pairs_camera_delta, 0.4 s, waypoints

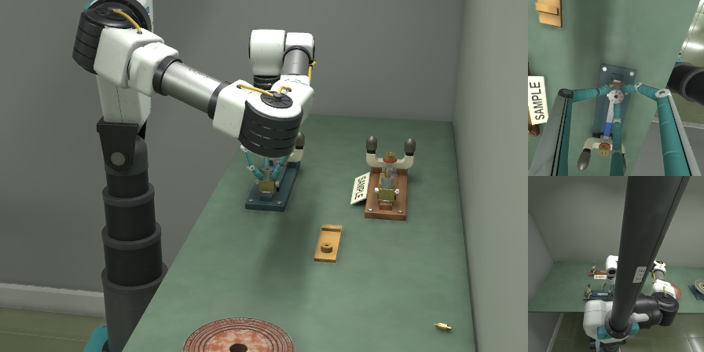R 8 -7 1822, 1 92 40, -86 -20 46, 21, tips 0 -17 199, 16 8 199, -13 10 198. Base. Camera 795, -1 -92 -40

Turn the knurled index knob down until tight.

position x=+0 y=+0 z=+0 rotation rx=+0.1 ry=+9.2 rz=+4.1 grip=-15 thumb thumb_x=+1 thumb_y=+18 thumb_z=-6 index index_x=-30 index_y=-5 index_z=-11 middle middle_x=+15 middle_y=-25 middle_z=-10 | base forward=+0 left=+0 turn_left=+0.0
